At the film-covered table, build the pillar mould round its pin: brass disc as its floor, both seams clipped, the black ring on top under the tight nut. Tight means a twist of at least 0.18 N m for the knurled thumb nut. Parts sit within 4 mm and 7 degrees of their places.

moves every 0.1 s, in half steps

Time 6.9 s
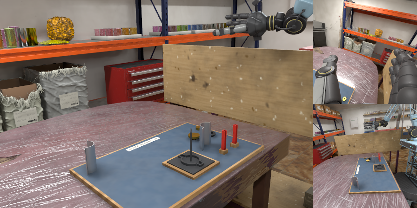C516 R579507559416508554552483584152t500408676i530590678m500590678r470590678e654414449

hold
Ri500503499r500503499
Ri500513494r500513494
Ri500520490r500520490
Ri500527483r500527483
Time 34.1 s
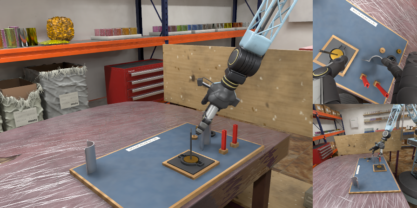C516 R547592499458585531537485592099t500438676i530622660m500560678r470622659e632434455

R508496514499508509500e524502531
R506498510499508507500
R506498510498510510500
R516500522497514514500e535508546
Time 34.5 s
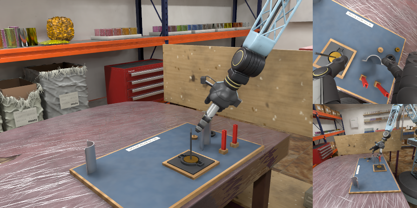C516 R548591501455583533544489589099t500438676i530622660m500560678r470622659e637435462

R522500532497518519500e540512553
R519502531497518519500e540514553
R517508525496514517500e532518550
R512510519498508512500e524518542
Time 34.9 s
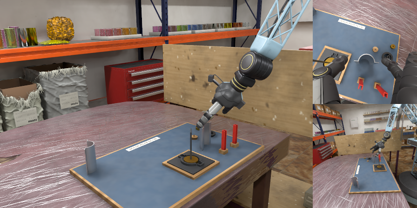C516 R552592508449578537556497583099t500438676i530622660m500560678r470622659e645438472

R506510508499504507500
R503508501
hold
R500500500
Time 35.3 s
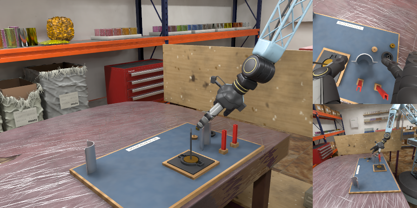C516 R553593509447576538557499582099t500438676i530622660m500560678r470622659e647440476

hold
hold
hold
R500510500500502500500
R502522499t500503500i500503497m500498500r500503497
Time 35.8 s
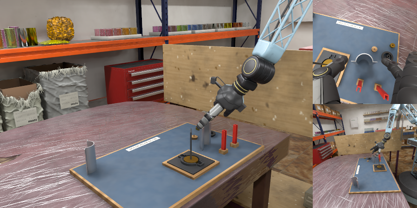C516 R553595509448576538558499581099t500438676i530622660m500560678r470622659e646441477

R500532500t500507500m500494500
R500534500t500510500m500491500
R500528500t500510500m500490500r500503497
R500518500t500502500i500503497r500502498
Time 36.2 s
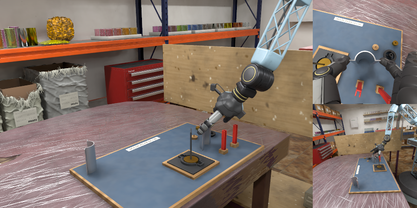C516 R553601509448576538558499581084t500445676i530621661m500553678r470621660e644446482

R502508499t500509499i500500499m500480498r500499501
Rt500519498i500496503m500466494r500496503
Rt500521498i500494505m500466494r500493505
Rt500526496i500495504m500463492r500492506
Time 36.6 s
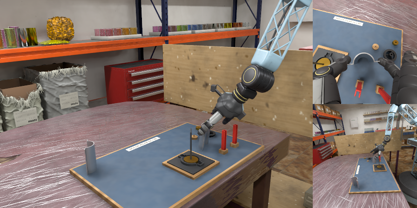C516 R553602509448576538558499581057t500454675i530613667m500534676r470615665e644447483

R499498498t500524496i500496502m500467493r500492506
R500486500t500490501i500510492m500522504r500511491
R500474500500498500500m500530507r500511491
R500478500500496500500i500511491
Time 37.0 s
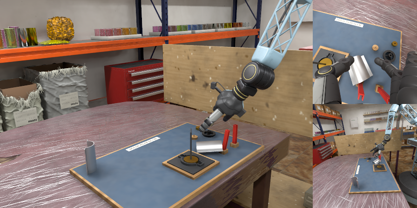C516 R553598509447576538557499582065t500454675i530620661m500543678r470621660e645445481

Rt500493501i500506495r500505496
hold
R500500500i500504496
Rt500496501m500504501
Rt500484504m500516503
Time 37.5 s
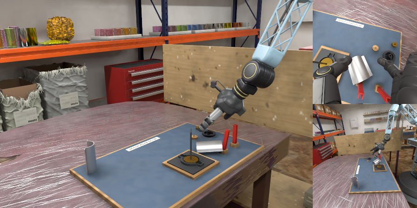C516 R553598509447576537557499582075t500450676i530622659m500548679r470625657e646444480

Rt500471503i500504496m500525502
Rt500464499m500534499
Rt500475498i500503497m500526498
Rm500517497
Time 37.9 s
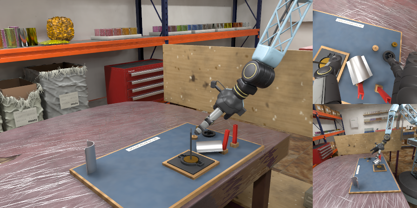C516 R553598509447576537557499582145t500415678i530622660m500584680r470625657e646444480

Rt500492498
Rt500494498
Rt500497499m500500499
R497502499497504497500t500503499m500496500
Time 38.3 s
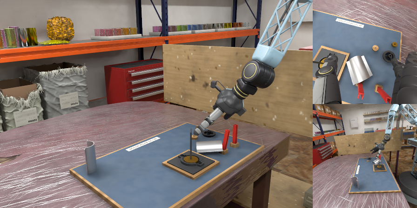C516 R553598509447576537557499582152t500408676i530621661m500590678r470625657e646444480

R490506498490508491500t500507500m500493500
R485508495481514491500t500510499m500491500
R483508496475520493500t500510500m500490500
R486510497474524494500t500509500m500490500
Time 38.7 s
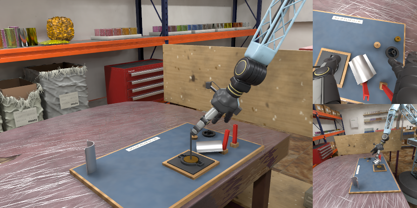C516 R551600508454583532565506576137t500418676i530621661m500579678r470625657e639442474

R485508495474522496500t500508500m500490500
R486508497475520497500t500506499m500490499
R491506499478520499500t500506499m500489500
R490506498478518499500t500507499m500489500
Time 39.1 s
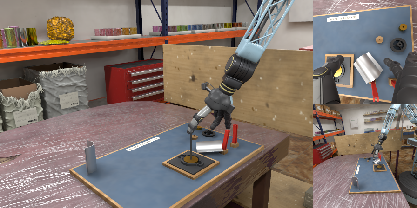C516 R548602508460589523576518562116t500427676i530621661m500566678r470625657e629441465

R490508496478518499500t500508500m500489500
R491508499483516496500t500508500m500489500
R496506500491512493500t500508500m500489500e446508444
R495502498494508492500t500509500m500489500
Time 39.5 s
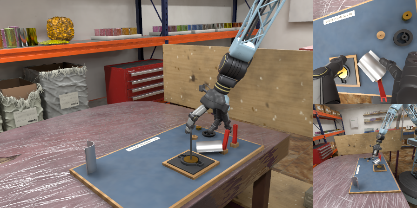C516 R546603507464592515583524550094t500435676i530621661m500552678r470625657e618442454

R498500501494508492500t500509500m500488500
R496502500494508492500t500510500m500488500
R496502500492508492500t500509500m500488500e466514466
R496504500492508490500t500509500m500489500e470514476
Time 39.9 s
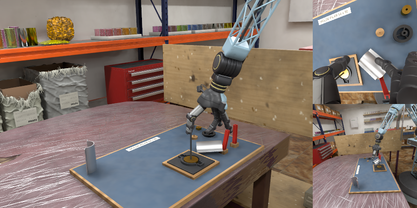C516 R546603507470595512587522544069t500446676i530621661m500538678r470625657e610445445

R496504500494508490500t500510500m500489500
R493502499493510488500t500511500m500494500e470518476
R493504499491514480500t500511500m500495500e455530465
R492506501490518472500t500512500m500496500
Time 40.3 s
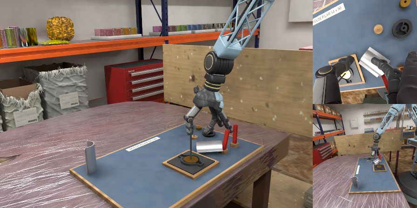C516 R545604507481598508593515535048t500457676i530621661m500528678r470625657e602449439

R488506498491520467500t500512500
R486508497493520462500t500512500
R487508499494520455500t500504499i500503497m500492498r500499501e421586468
R484510498494522448500t500501500i500504496m500499500r500499500e432590498
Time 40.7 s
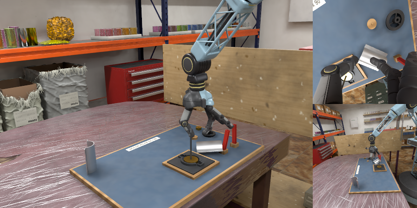C516 R543605506510600502597490520031t500469676i530620661m500524678r470625657e586464429

R487512499495522448500t500503500r500500499e445590525
R489512500499520451500t500504499i500504496m500497499r500499500e455588538
R488512498500518454500t500510497i500501499m500487495r500496504e459594541
R487514499501516456500t500502500i500505496m500502500r500501500
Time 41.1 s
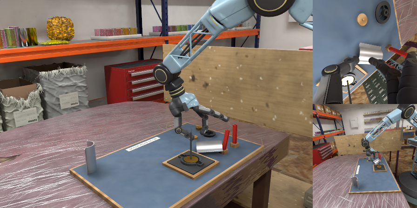C516 R541607506544590497589456505022t500473675i530619662m500518676r470623658e576482435

R488518498502516458500t500500501i500505496m500506502
R488518498503516460500r500502498
R490518498502516464500i500503497
R493518499501514471500
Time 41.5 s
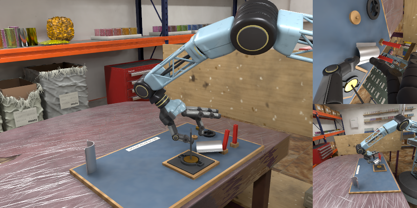C516 R539610505568573492573432494027t500473676i530623658m500524678r470624657e568507440

R496514500500510480500
R500510500499506487500
R500506500500504494500
R500504500
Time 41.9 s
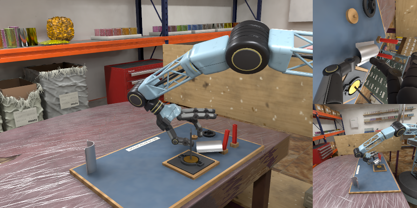C516 R538612505575565489564424489027t500473676i530624657m500524678r470624657e567518444

hold
hold
hold
hold
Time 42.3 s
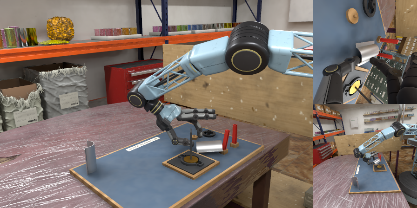C516 R538612505575565488564424489027t500473676i530624657m500524678r470624657e567519445

hold
hold
R502502499
R504506498
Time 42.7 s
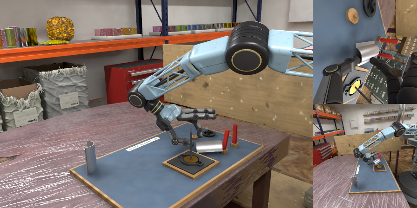C516 R538612505575565488564424489027t500473676i530624657m500524678r470625657e567518445

R506510498
R508510499499498498500
R508508499
R508508499
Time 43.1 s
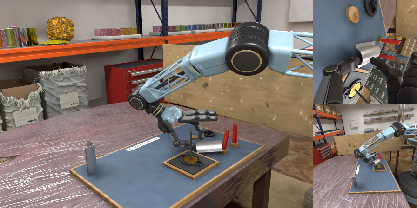C516 R540614505576565489564424490027t500473676i530624657m500524678r470625657e566519444

R508506499
R510504498
R510502498
R512502497
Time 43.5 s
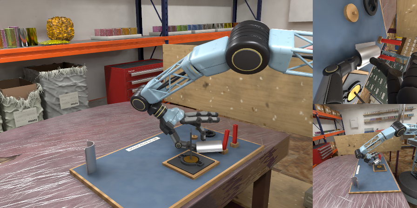C516 R542615504576565489564424490027t500473676i530624657m500524678r470625657e566518443

R512500497
R513500499
R511498500
R511498500
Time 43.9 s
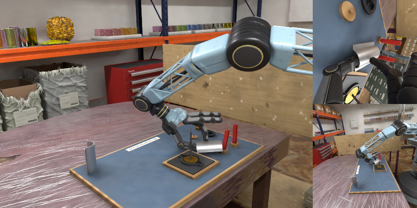C516 R544615504575565489564424490027t500473676i530624657m500524678r470625657e566515442

R513498499
hold
hold
hold
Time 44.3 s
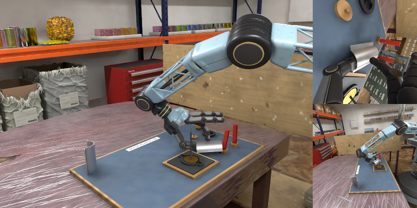C516 R546615504575565489564424490027t500473676i530624657m500524678r470625657e567514441

Rt500502500m500499500
Rt500505500m500496500
hold
Rt500505500m500496500
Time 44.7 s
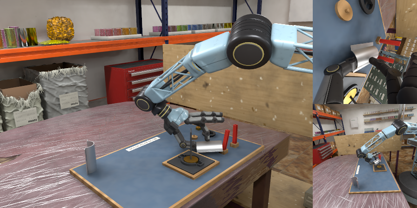C516 R546615504576565489564424490023t500476676i530624657m500522678r470625657e567514441

Rt500499500m500496500
Rm500496500
Rm500495500
Rt500503499m500498499
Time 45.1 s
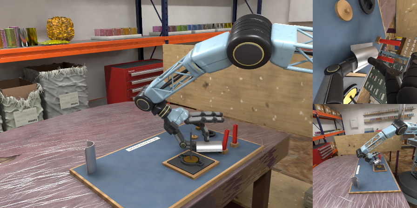C516 R546615504576565489564424490019t500476676i530624657m500518678r470625657e567514441

Rt500507498i500496503m500494497r500496504
R502502499498500501500i500493506m500494497r500493506
Ri500492506m500493497r500493506
Rt500505499i500492506m500491497r500492506
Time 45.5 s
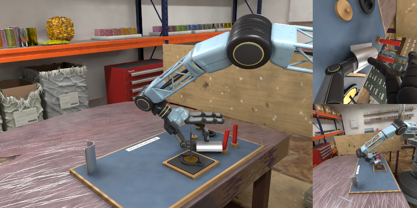C516 R546615504576564488564424491015t500480675i530618662m500518677r470619662e567514441

R498500501i500492506m500490497r500492506
R494498500t500505498i500492505m500489496r500492506
R490494502501502502500i500492505r500492505
R489488505502502504500t500505498i500492505m500494498r500492505
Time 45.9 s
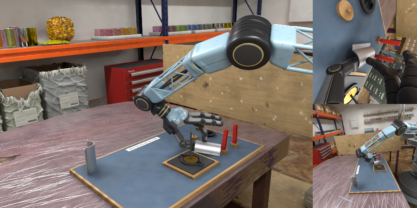C516 R545614504575565488564424490006t500483674i530608669m500512676r470609669e567514442

R490484506500502506500t500505499i500492505r500493504
R490484506501502508500i500492505r500493504
R489486509502502510500i500492504m500495499
R489484509502502514500t500504499r500495502
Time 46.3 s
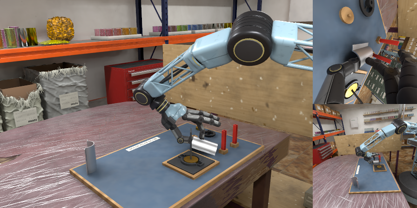C516 R542612505572569488568427489003t500485674i530599675m500511676r470601674e568511443

R488484512502502514500m500494498
R484490513501502513500t500505499i500498501r500497501
R478498516503502512500m500494498r500497501
R475498519504504514500r500497501
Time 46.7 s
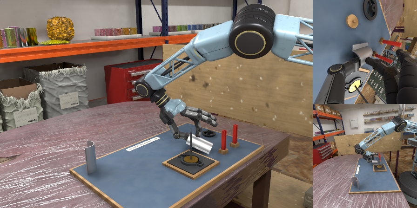C516 R538610508565575488574434487002t500485674i530595676m500511676r470597675e569507444

R474494520504504514500m500493498
R470494521500504511500t500505498
R467494520501506508500t500504498m500494498
R466494523501506508500t500503499m500495499
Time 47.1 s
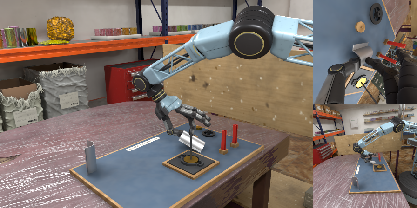C516 R532609513558580487578440483002t500485675i530595676m500511677r470595676e570509449

R466494523500504506500
R466496523500504506500t500504499m500494498
R465496521502504506500t500505498m500493497
R467494520502504506500t500503499m500497499r500501500
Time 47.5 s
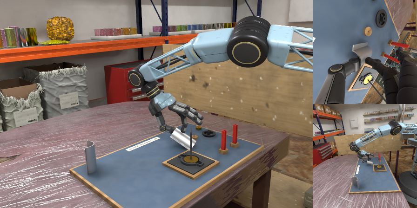C516 R524607517554583486580444479002t500485675i530595676m500511677r470595676e571516456

R467494520500504506500t500504498m500496498
R471496519500504506500m500495498
R477496516500504506500t500505498m500494497r500499500
R483496511t500505498m500493497
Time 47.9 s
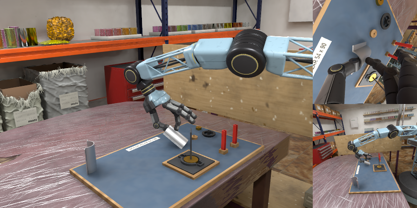C516 R518606521551585485582447477001t500486674i530595676m500511677r470595676e573525463

R490498506501502502500
Rt500505498m500493497
hold
hold
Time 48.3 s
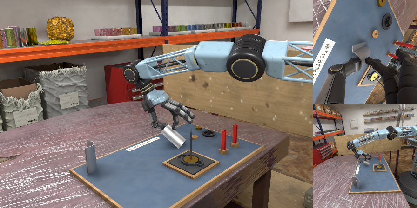C516 R516606522550585485582448476001t500486674i530595676m500510676r470594676e574528465

hold
R503498501500500504500m500493498
R508494499502502510500
R515490494504502516500
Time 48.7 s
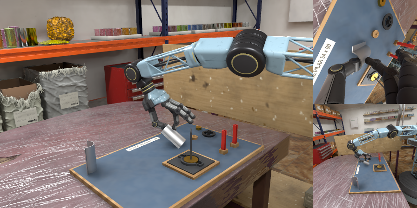C516 R517606522547587485583450475001t500486674i530595676m500510677r470594676e573521462

R520488491505502517500
R523490493506502519500
R527490493509502520500
R530490489509502522500
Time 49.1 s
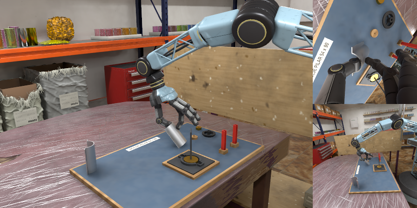C516 R522604521534593488589464472000t500486674i530595676m500509677r470595676e575498452

R530492489508504525500
R530496489508504525500
R530498489508504525500
R529500488508502525500
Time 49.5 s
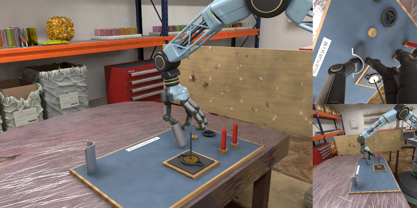C516 R528603518516598494593482468000t500487674i530595676m500509677r470595676e581478445

R530502489507502523500
R527502491508502518500
R518502492505502513500
R511502495504502509500
